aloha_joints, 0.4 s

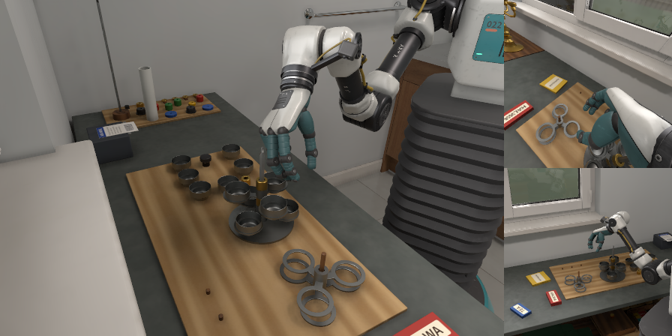R joints 50 8 89 18 -94 24, 651 -226 997, 8 39 -92, 98 -21 -1, 40, tips 15 19 125, 24 74 125, 7 74 125, -10 41 65, -22 39 59. Torso joints 304. Base. Camera 1136 -1 1320, -71 -48 -52, -56 83 0
[0.878, 0.132, 1.546, 0.318, -1.633, 0.424, 0.41, 0.015, 0.019, 0.125, 0.024, 0.074, 0.125, 0.007, 0.074, 0.125, -0.010, 0.041, 0.065, -0.022, 0.039, 0.059, 0.304, 0.000, 0.000, 0.000]

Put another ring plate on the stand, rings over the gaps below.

[0.862, -0.029, 1.325, 0.152, -1.394, 0.399, 0.41, 0.015, 0.020, 0.125, 0.024, 0.074, 0.125, 0.007, 0.075, 0.125, -0.010, 0.040, 0.066, -0.021, 0.039, 0.059, 0.304, 0.000, 0.000, 0.000]
